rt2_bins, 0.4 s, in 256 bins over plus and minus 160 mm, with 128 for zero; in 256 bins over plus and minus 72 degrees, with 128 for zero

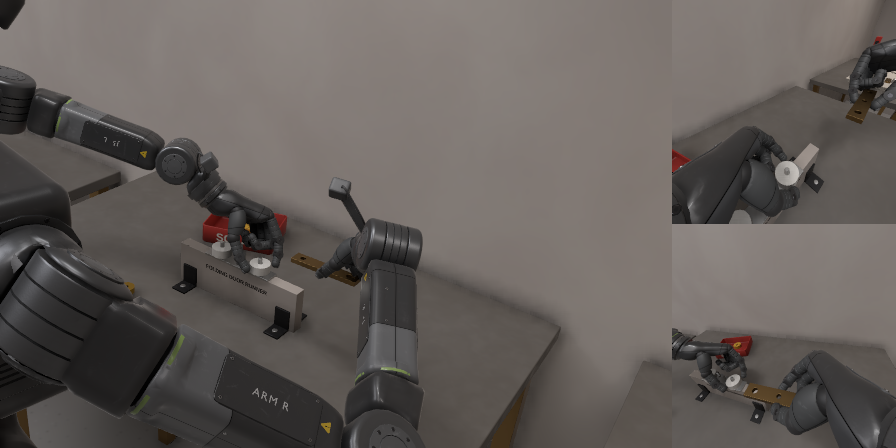R 511 -84 177, -15 65 -74, 97 22 0, 9, tips 15 29 124, 15 61 126, 6 45 63, -10 43 56, -22 41 51. L 516 81 101, -18 -56 -81, -95 30 0, 24, tips 15 -19 124, 15 -74 125, 6 -44 73, -10 -40 64, -21 -39 58. Base. Camera -230 -751 787, 66 59 -47, 70 -70 10

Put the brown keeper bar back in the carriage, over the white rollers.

0 128 128 128 128 128 128 255 128 128 128 128 128 128 128 128 128 128 128 128 128 128 128 122 139 168 129 128 130 190 128 124 128 128 131 128 128 128 128 128 128 128 128 128 129 128 128 128
